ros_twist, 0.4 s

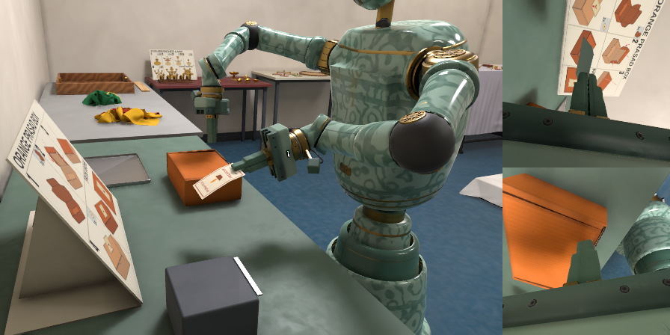R 504 -202 110, 5 21 -98, -78 -61 -17, 0. L 530 176 152, 95 7 -30, 30 2 95, 0. Base. Camera 747 902 428, -30 -89 -34, -95 30 4

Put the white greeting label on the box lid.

right_twist: {linear: {x: 0.075, y: -0.002, z: 0.029}, angular: {x: -0.26, y: -0.43, z: 1.04}}
right_gripper: {position: 0.000}
left_twist: {linear: {x: -0.014, y: -0.251, z: 0.000}, angular: {x: 0.00, y: 0.00, z: 0.00}}
left_gripper: {position: 0.000}
cmd_vel: {linear: {x: 0.000, y: 0.000}, angular: {z: 0.000}}
